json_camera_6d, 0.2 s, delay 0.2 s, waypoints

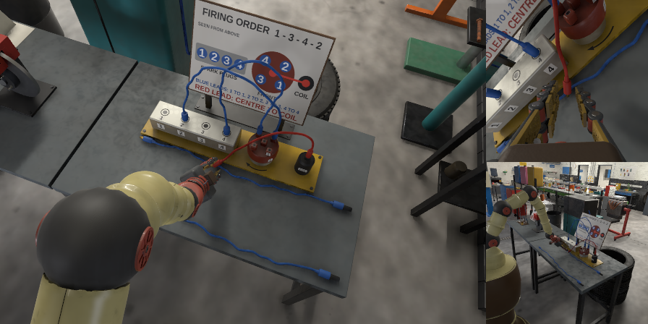R -93 21 1017, 19 -28 94, 52 84 14, 28. Base. Camera 993, 7 -47 -88
{"arm": {"position": [-0.093, 0.021, 1.017], "rotation": [0.834, -0.460, -0.304, 0.518, 0.843, 0.144], "gripper": 0.028}, "base": [0.000, 0.000, 0.000]}

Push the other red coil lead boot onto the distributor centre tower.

{"arm": {"position": [-0.087, 0.012, 1.050], "rotation": [0.834, -0.460, -0.304, 0.518, 0.843, 0.144], "gripper": 0.028}, "base": [0.001, 0.000, 0.000]}
